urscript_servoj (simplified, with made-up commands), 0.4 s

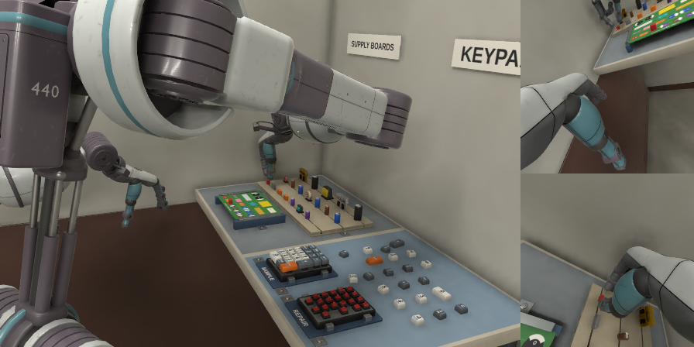R joints 86 17 -88 76 66 -46 13, 788 140 56, 0 0 -100, 65 76 0, 8, tips 22 38 153, 23 78 155, 9 54 93. L joints -14 37 6 135 20 -65 22, 425 338 -13, 5 2 -100, -100 2 -5, 119, tips 21 14 152, 30 -130 154, 6 -130 154. Torso joints 533. Base. Camera -410 -621 528, 79 52 -32, 56 -83 2
right: servoj([1.5000, 0.3013, -1.5352, 1.3187, 1.1470, -0.7974, 0.2324])
right: rq_move(239)
right: set_thumb([0.022, 0.038, 0.153])
right: set_index([0.023, 0.078, 0.155])
right: set_middle([0.009, 0.054, 0.093])
left: servoj([-0.2382, 0.6371, 0.1050, 2.3511, 0.3567, -1.1263, 0.3821])
left: rq_move(0)
left: set_thumb([0.021, 0.014, 0.152])
left: set_index([0.030, -0.130, 0.154])
left: set_middle([0.006, -0.130, 0.154])
set_torso([0.533])
set_base([0.000, 0.000, 0.0000])

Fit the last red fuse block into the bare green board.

right: servoj([1.4800, 0.2958, -1.5375, 1.3015, 1.1361, -0.7806, 0.2243])
right: rq_move(238)
